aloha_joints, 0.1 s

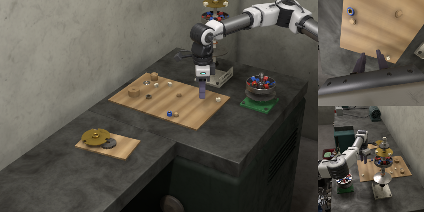R joints 46 101 -89 96 -79 90 36, 766 28 944, 0 -1 -100, 25 -97 0, 31. Torso joints 618. Base. Camera 464 1569 1856, 25 -82 -52, -96 -27 -3
[0.795, 1.754, -1.559, 1.683, -1.387, 1.569, 0.637, 0.28, 0.618, 0.000, 0.000, 0.000]

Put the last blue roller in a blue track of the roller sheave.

[0.656, 1.727, -1.602, 1.501, -1.419, 1.554, 0.586, 0.28, 0.618, 0.000, 0.000, 0.000]
